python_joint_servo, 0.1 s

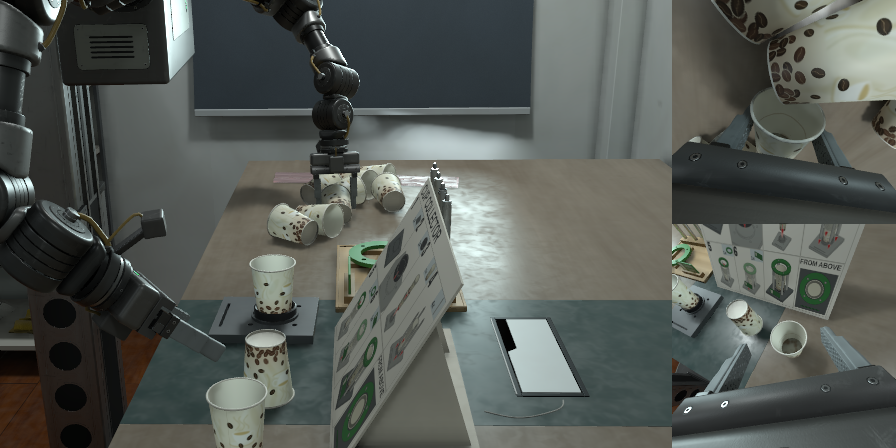R joints 22 97 -118 81 54 33 -101, 217 -669 186, 65 36 -67, 50 -87 2, 92. L joints 71 44 -122 98 -36 -12 52, 423 291 33, 2 -21 -98, 100 8 0, 68. Torso joints 844. Base. Camera 352 -1556 625, 4 94 -33, 100 -4 -1
right.servo_j([0.391, 1.693, -2.055, 1.421, 0.947, 0.569, -1.767])
right.gripper.move(0.092)
left.servo_j([1.240, 0.768, -2.124, 1.710, -0.637, -0.212, 0.912])
left.gripper.move(0.068)
torso.move(0.844)
base.move(0.000, 0.000, 0.000)

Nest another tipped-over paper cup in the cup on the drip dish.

left.servo_j([1.239, 0.769, -2.124, 1.713, -0.636, -0.215, 0.913])
left.gripper.move(0.065)
